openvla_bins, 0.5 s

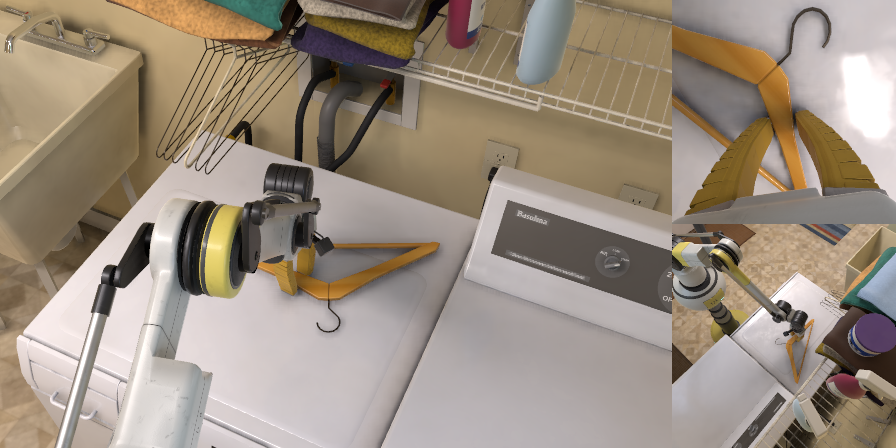R -75 108 1404, 1 66 75, -52 65 -55, 33. Camera 1133, -1 -66 -75

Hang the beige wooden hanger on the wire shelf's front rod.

137 105 100 125 108 84 53
